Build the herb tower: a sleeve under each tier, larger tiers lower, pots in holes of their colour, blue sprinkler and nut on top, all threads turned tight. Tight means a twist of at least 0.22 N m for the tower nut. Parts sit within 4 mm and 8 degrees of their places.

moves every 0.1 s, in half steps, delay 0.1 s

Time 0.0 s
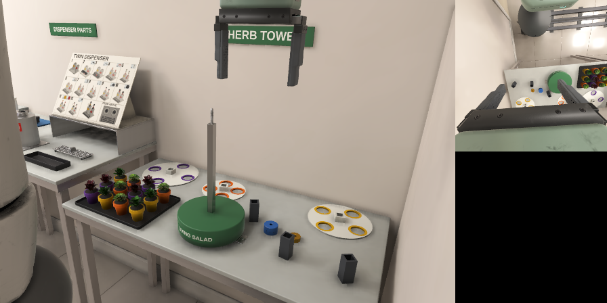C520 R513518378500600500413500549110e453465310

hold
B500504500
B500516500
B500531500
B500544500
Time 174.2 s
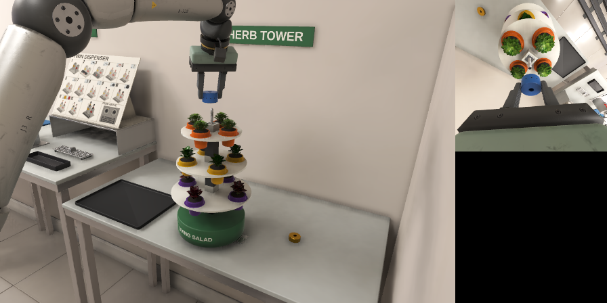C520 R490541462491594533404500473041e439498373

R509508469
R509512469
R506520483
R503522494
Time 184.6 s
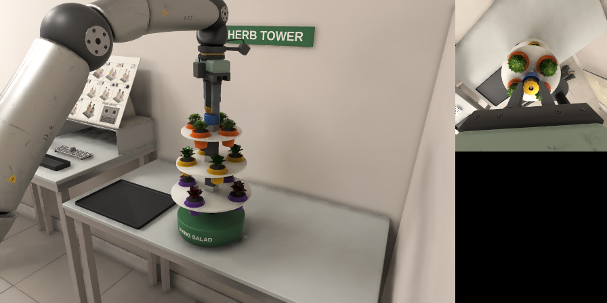C520 R492549456500600500530500405031e444504380

R502502500500606500500
R500502500500606500500
R502502500502606500500
R502502500502606502500
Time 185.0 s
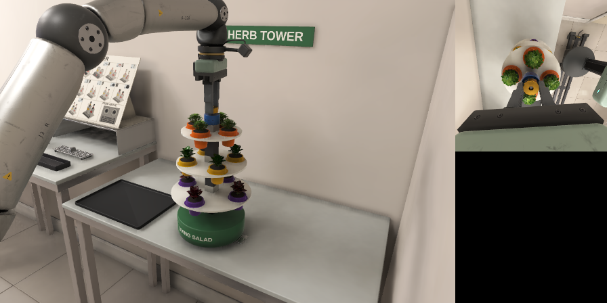C520 R492549456501600500453500412031e441504382

R502502500502606502500e483502512
R502502500500606500500
R500502500500606500500
R500502500500606500500
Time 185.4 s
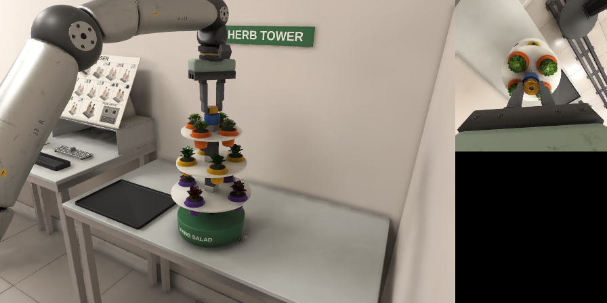C520 R492549456500600501404500473031e438504384

R500502500500606500500
R502502500500606502500
R502502500500606502500
R500502500502606500500
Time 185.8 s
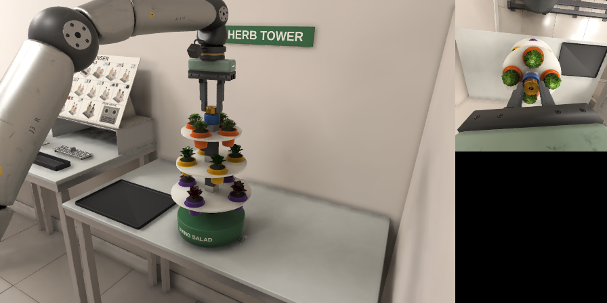C520 R492549456500600500409500542031e437505385

R500502500502606502500
R500502500502608502500
R500502500500606502500
R500502500502606502500
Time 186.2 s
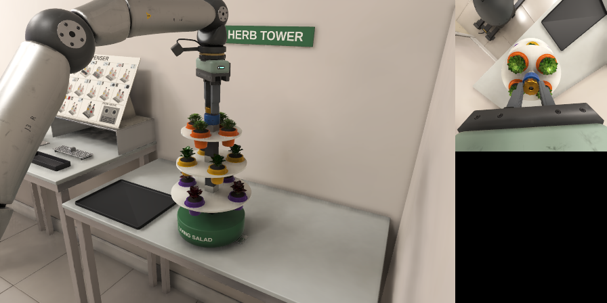C520 R492549456501600500477500597031e434506388

R500502500502606502500
R500502500502606502500e486508516
R500502500502606500500
R500502500500606500500
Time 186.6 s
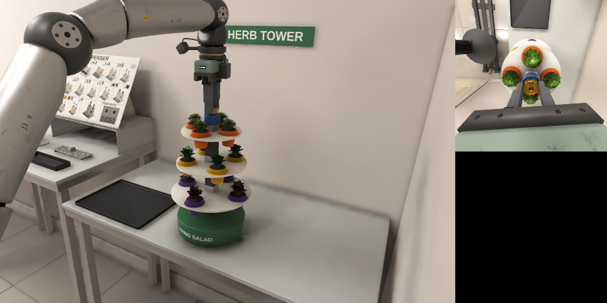C520 R492549456500600501545499589031e432507390

R500502500502606502500
R500502500502606500500
R500502500500606500500
R500502500500606502500
